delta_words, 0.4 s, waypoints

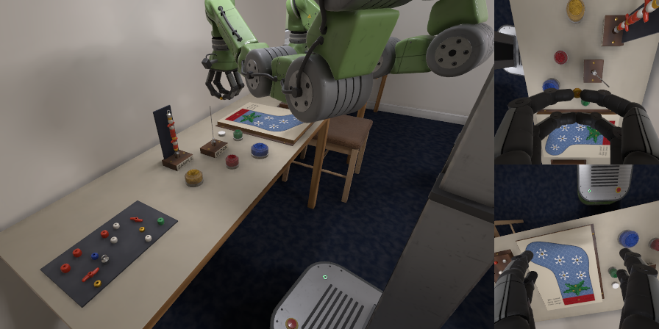R 168 289 948, 0 100 0, -67 0 -74, 126, tips 18 -74 147, 18 74 147, -18 74 147, -18 -74 147. L -76 284 821, 0 100 -1, -84 0 55, 7, tips 18 12 130, 18 -11 130, -18 -6 129, -18 5 129. Base. Camera 495, -1 55 83, 100 2 0

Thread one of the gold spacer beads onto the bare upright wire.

R near 1 L right 4 down 5 away 9 tipaway 0 close 7t500493496i500511493m500510493r500490493 B500500500
